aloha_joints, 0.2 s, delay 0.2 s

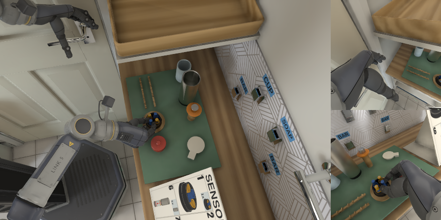R joints -58 0 11 82 -55 -61 142, 466 -18 50, 61 40 -69, 52 -85 -4, 0, tips 15 37 125, 16 58 125, 6 44 69, -10 41 61, -22 40 55. L joints 11 -17 1 143 2 -82 37, 354 226 242, 27 -34 -90, -77 -63 1, 96, tips 15 12 123, 21 -106 124, 4 -106 125, -13 -107 122, -28 -104 102. Torso joints 740. Base. Camera 410 -261 786, 15 34 -93, 93 -36 2
[0.190, -0.303, 0.013, 2.502, 0.035, -1.435, 0.651, 1.00, 0.015, 0.012, 0.123, 0.021, -0.106, 0.124, 0.004, -0.106, 0.125, -0.013, -0.107, 0.122, -0.028, -0.104, 0.102, -1.006, -0.008, 0.195, 1.429, -0.957, -1.058, 2.474, 0.00, 0.015, 0.037, 0.125, 0.016, 0.058, 0.125, 0.006, 0.044, 0.069, -0.010, 0.041, 0.061, -0.022, 0.040, 0.055, 0.740, 0.000, 0.000, 0.000]

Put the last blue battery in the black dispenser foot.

[0.190, -0.303, 0.013, 2.502, 0.036, -1.435, 0.651, 1.00, 0.015, 0.012, 0.123, 0.021, -0.106, 0.124, 0.004, -0.106, 0.125, -0.013, -0.107, 0.122, -0.028, -0.104, 0.102, -1.006, -0.008, 0.195, 1.429, -0.957, -1.059, 2.473, 0.04, 0.015, 0.033, 0.125, 0.016, 0.062, 0.125, 0.006, 0.044, 0.069, -0.010, 0.041, 0.061, -0.021, 0.040, 0.055, 0.740, 0.000, 0.000, 0.000]
